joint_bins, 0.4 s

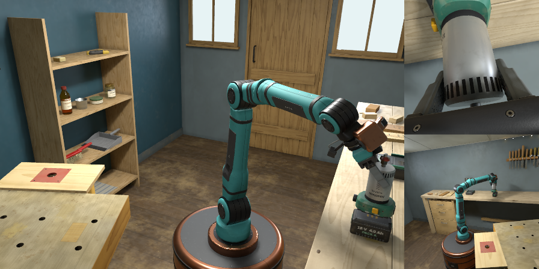R joints -5 -1 88 31 65 -51, 735 166 1135, 41 50 -76, -77 64 0, 65. Camera 1428 -619 1630, -88 29 -37, 31 95 0

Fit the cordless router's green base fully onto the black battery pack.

132 132 124 133 137 114 127
